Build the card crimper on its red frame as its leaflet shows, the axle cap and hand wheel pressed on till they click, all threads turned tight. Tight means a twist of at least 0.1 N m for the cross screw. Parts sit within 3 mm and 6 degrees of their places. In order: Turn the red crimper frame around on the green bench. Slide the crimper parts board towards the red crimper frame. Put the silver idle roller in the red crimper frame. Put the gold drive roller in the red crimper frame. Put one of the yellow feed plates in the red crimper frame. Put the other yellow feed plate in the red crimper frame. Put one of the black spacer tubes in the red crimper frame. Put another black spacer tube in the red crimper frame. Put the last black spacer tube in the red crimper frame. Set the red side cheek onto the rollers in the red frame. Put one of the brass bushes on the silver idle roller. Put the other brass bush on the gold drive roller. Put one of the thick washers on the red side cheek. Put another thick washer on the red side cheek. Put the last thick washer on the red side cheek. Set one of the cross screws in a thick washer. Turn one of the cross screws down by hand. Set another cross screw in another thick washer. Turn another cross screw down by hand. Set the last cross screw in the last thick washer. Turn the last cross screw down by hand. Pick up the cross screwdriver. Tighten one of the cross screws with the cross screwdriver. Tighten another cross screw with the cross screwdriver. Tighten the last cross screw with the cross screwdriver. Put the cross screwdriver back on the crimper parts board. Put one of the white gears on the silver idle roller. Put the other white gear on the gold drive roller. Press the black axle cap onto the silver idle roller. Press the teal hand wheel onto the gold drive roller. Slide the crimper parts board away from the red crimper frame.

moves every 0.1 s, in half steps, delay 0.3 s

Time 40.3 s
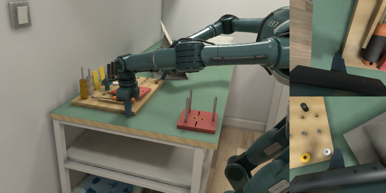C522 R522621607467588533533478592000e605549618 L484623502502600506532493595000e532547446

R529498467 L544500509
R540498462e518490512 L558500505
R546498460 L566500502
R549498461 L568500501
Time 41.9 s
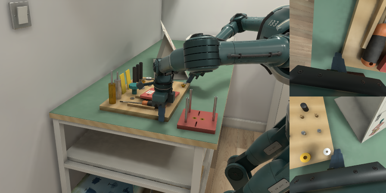C522 R556621595468588536534475591000e623548626 L517623491500600504531496595000e536540421

R504498502 L507502493
R505494508 L503496486
R503474508 L497474488
R500454500e508474504 L497454495
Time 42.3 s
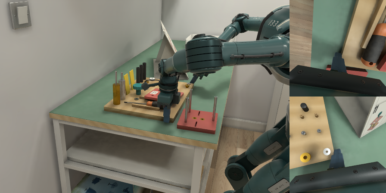C522 R560621594467588534533477591000e626548627 L521623490501600506532495595000e537540419

R499442496 L498444497e506468491
R498446494 L498446497
R498468497 L500466500
R500490500 L502490499
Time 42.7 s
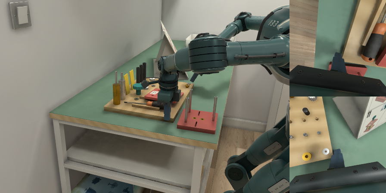C522 R560616595467588533533478592000e628545628 L521618487502600507532493595000e538538415

hold
hold
R497458492493500493500 L500462478498494501500
R493414483486502485500 L501424458496488501500
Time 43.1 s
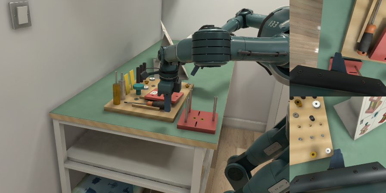C522 R560608594467588533533478592000e629542628 L521611487502600507532493595000e539534414

R495394477483502482500 L503408450496486501500
R496398479482500480500e486454493 L503412450497486499500
R494398480481500482500e481456489 L501410451497486499500
R493396478481502482500e478458488 L503410450496486501500
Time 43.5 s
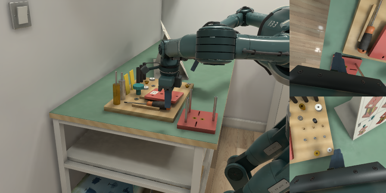C522 R559599592472592528532481593000e628539628 L521602483501600506528494596000e542530409

R496400479482502480500e473458484 L503412450496486501500
R496398479482502480500 L503410450497486499500
R495396477481502482500 L503410450497486499500
R496404479482502483500 L503410450496486501500
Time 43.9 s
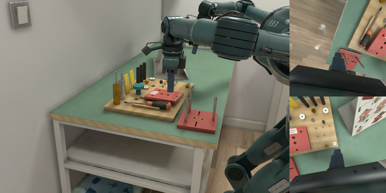C522 R558576588485598515531491595000e625529626 L522583472500600504517496598000e549524400

R497442488491500489500 L501410451494486499500
R498480497 L501416454496486498500
L500448471497492499500e514484493
R500502500
